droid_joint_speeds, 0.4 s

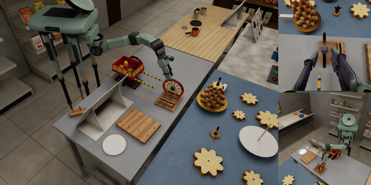R joints -7 109 78 62 96 84 -35, 884 -313 208, 47 -19 -86, -38 -93 0, 38. Torso joints 617. Base. Camera 855 -1458 1140, -12 70 -70, 99 17 0

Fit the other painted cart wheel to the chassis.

[-0.06, -0.07, 0.04, 0.13, 0.04, -0.07, -0.07, 0.69, 0.000, 0.000, 0.000, 0.000]
